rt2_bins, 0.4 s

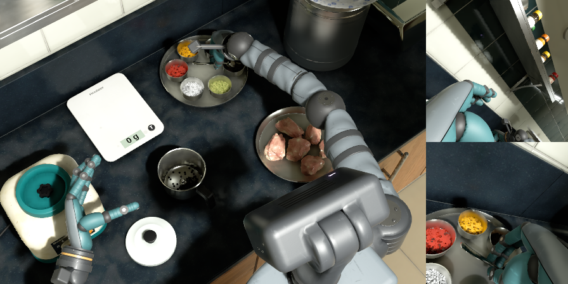R 681 -270 882, 7 12 -99, 87 -49 0, 3, tips 15 38 124, 24 55 125, 7 55 125, -10 42 58, -22 41 52. L 424 161 1110, 8 -99 14, -97 -11 -23, 96, tips 15 12 123, 21 -106 124, 4 -106 125, -13 -107 122, -28 -104 102. Camera -75 298 2132, 39 -29 -87, -58 -81 1

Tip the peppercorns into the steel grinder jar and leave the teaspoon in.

0 128 128 128 128 128 128 255 128 128 128 128 128 128 128 128 128 128 128 128 128 128 128 128 128 128 128 128 128 0 128 128 128 128 128 128 128 128 128 128 128 128 128 128 128
